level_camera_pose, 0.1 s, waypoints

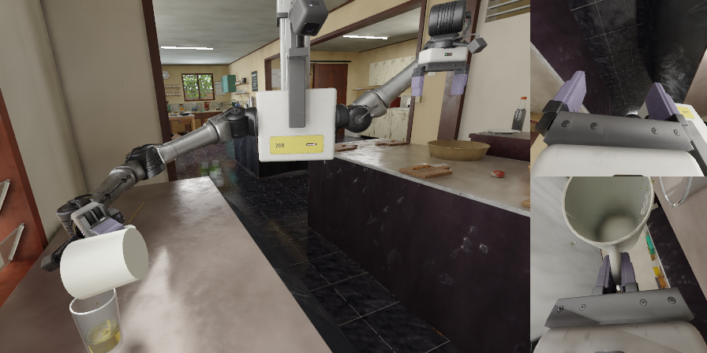R -308 251 472, 81 -3 -59, 18 96 20, 11. L 463 1 749, 0 100 0, -100 0 4, 94. Base. Camera 445, -1 29 96, 100 4 0
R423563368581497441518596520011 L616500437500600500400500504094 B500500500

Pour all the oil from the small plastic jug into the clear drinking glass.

R429565369578521441486598516000
